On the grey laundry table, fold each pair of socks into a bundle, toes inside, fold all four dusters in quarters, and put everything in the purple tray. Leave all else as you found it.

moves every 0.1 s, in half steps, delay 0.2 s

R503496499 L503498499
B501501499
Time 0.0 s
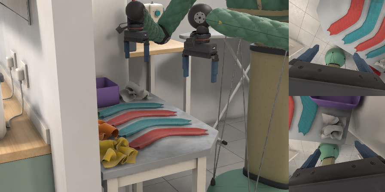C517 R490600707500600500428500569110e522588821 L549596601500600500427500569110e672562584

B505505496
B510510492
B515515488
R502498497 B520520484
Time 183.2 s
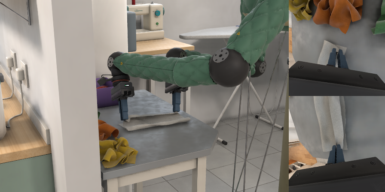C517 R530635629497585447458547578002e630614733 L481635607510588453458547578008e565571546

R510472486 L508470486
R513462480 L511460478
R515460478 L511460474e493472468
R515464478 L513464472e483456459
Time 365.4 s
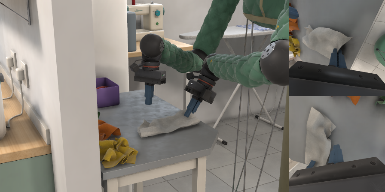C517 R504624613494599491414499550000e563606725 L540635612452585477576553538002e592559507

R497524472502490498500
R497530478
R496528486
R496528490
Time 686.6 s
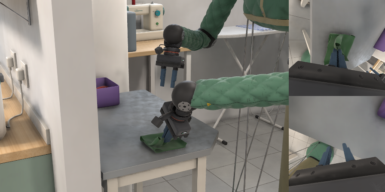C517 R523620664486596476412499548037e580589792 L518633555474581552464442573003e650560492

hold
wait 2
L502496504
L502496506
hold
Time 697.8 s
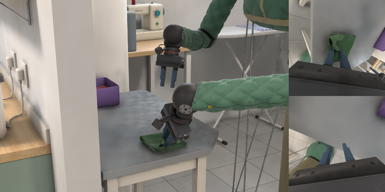C517 R523620664486596476412499548037e580589792 L518634555474581553464441573018e650560492

L513496480
L513494478
L513494478
L511494484498500500504
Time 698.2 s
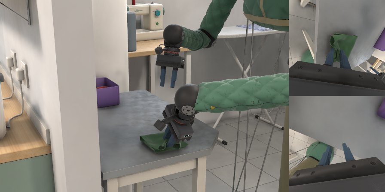C517 R523620664487596476412499548037e580589791 L519634552474581553464441573018e652559491

L506486492490500496500
L504474498482500491507
L502464500478500489500
L502456502476500489505
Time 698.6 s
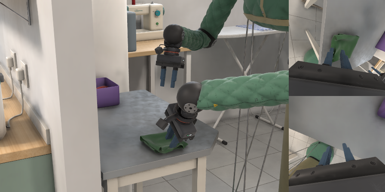C517 R523620664486596476412499548037e580589792 L521632548475584549463445575025e653556489

L502458502476500489500
L502468500480500489500
L502480500488498494500
hold
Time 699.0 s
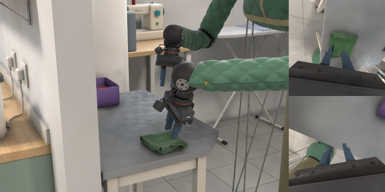C517 R523620664487596476412499548037e580589792 L521624548482592534459462583030e648552487

L502496502498500500500
hold
L500498504498500500503
L498500512494500496500
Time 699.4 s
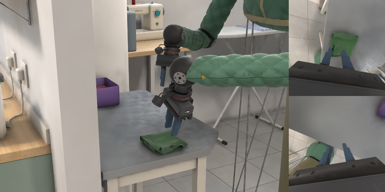C517 R523620664486596476412499548037e580589791 L521623548484594530458466584030e646552486

L493502522490500494507
L489504530486500494500
L487506536484500493510e449522518
L487506536484500493500e447524520
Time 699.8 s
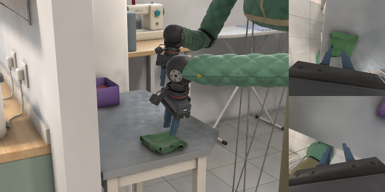C517 R523620664486596476412499548037e580589792 L520624551487596526457471586030e643554488

L487506538486500494504
L489508536486500492500
L489510534486500492503
L491512528484500493500
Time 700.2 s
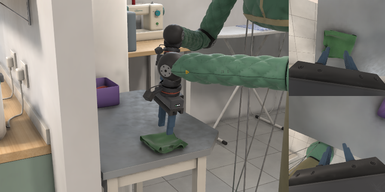C517 R523620664487596476412499548037e580589791 L517626558492598515456483588044e634558492

L493512522486500494500
L493516518490500496500
L498522512494500498500
L500526508494500498500
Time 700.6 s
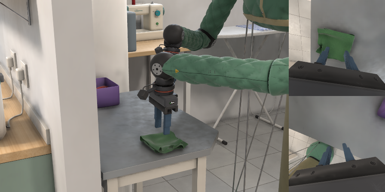C517 R523620665487596476412499548037e580589791 L514629563497600505455494589047e625563497

L500528506
L498526506496500498500
L500522504496500498500
L500518502
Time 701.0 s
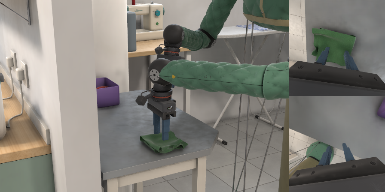C517 R523620665486596476412499548037e580589792 L514635565499600502455498589047e623566500

L502514500
L502510500
L502506500
L502502502
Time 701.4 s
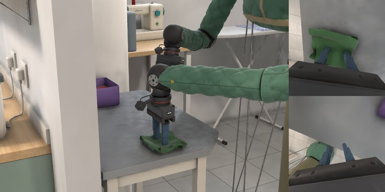C517 R523620665487596476412499548037e580589792 L514639565500600500455499589047e622568502

hold
hold
L506500496
L510500492
L514500488
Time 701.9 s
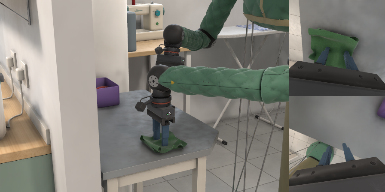C517 R523620665487596476412499548037e580589791 L514640565500600500455500589047e622568502

L517500485
L519500483
L519500483
L519500481
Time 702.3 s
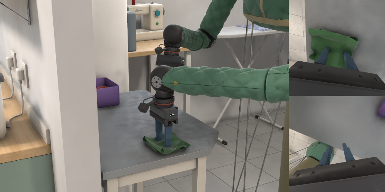C517 R523620665487596476412499548037e580589791 L516640562500600500455500589047e624567500

L521500479
L523500481
L523502481
L521502481
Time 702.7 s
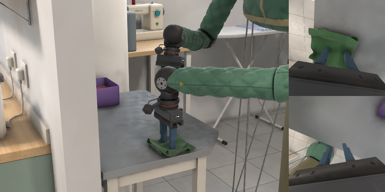C517 R523620665487596476412499548037e580589791 L519640559499600500455499589047e628565497

L521500481e508486488
L521500483
L519502483
L517500485
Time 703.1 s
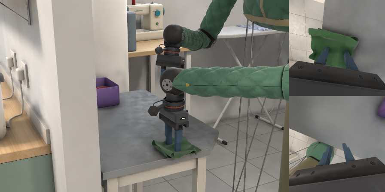C517 R523620665487596476412499548037e580589791 L524640554499600500455500589047e632562495

L516500487
L514502490
L510502492
hold
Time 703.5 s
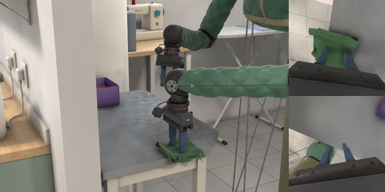C517 R523620664487596476412499548037e580589791 L527640551499600500455499589047e636560492

hold
hold
hold
L504490500504500502500
L506478498508500504503
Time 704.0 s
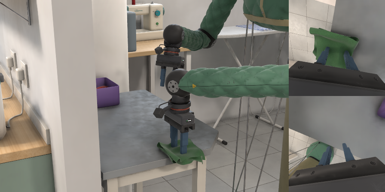C517 R523620665487596476412499548037e580589791 L528640550499600500455499589047e637559492

L504466496510500504500
L504460496510500506500
L504458496510500506500
L504460496510500504500
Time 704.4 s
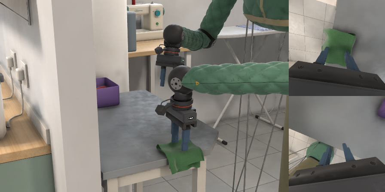C517 R523620664487596476412499548037e580589791 L528636549497600505455494589050e640557490

L504466496512500504500
L506476496512502506506
L506484490516500509500
L508490486522500511504
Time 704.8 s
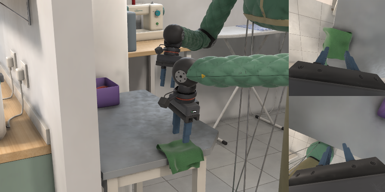C517 R523620664487596476412499548037e580589791 L529628548493599514456484588056e644552486

L511492482524500511500
L513492476524500513505
L515494475524500513500
L517494475524500511504
